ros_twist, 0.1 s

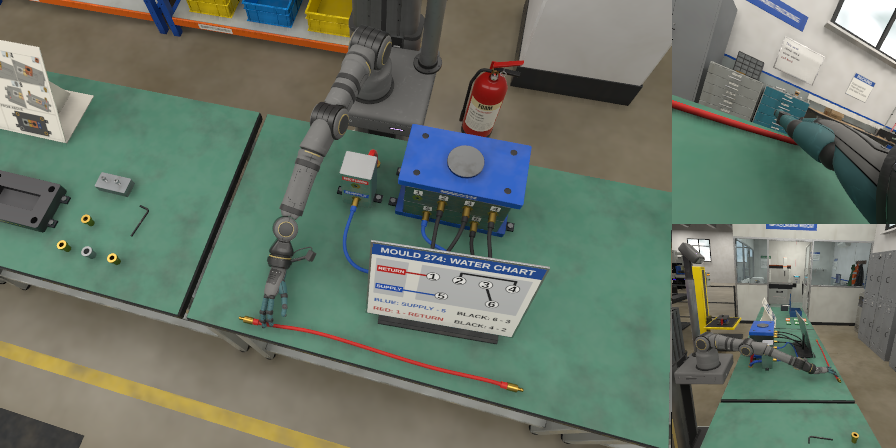R 802 -59 -8, 49 31 -81, 86 -33 40, 15, tips 57 74 73, 25 98 98, 5 105 103. Base. Camera 1055 246 1268, -38 -17 -91, -26 96 -7

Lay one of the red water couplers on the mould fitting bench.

twist: {linear: {x: -0.079, y: 0.003, z: 0.028}, angular: {x: 0.07, y: 0.40, z: 0.04}}
gripper: {position: 0.000}
thumb: {thumb_x: 0.000, thumb_y: 0.000, thumb_z: 0.000}
index: {index_x: 0.000, index_y: 0.000, index_z: 0.000}
middle: {middle_x: 0.000, middle_y: 0.000, middle_z: 0.000}
cmd_vel: {linear: {x: 0.000, y: 0.000}, angular: {z: 0.00}}
